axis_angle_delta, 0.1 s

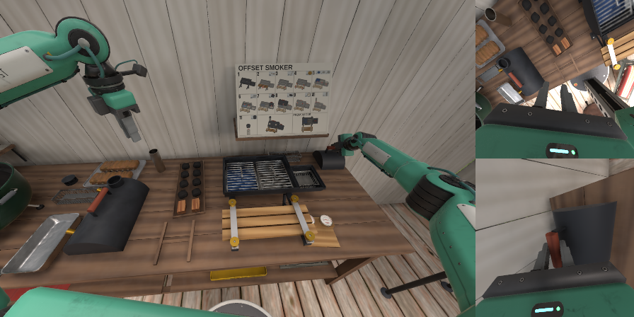R 916 -464 122, 69 9 -71, -71 -9 -70, 22. L 481 336 435, -1 1 -100, -50 -86 0, 24. Base. Head 6 41. Camera 142 9 674, 75 8 -66, 10 -99 0

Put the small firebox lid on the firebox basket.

right position: -3.3 -0.3 3.4; rotation: 0.08 -0.64 0.76 0.7; gripper: 0.0
left position: -0.2 0.0 0.1; rotation: 0.15 -0.99 -0.04 0.1
base: 0.0 0.0 0.0
head: -0.1 0.0
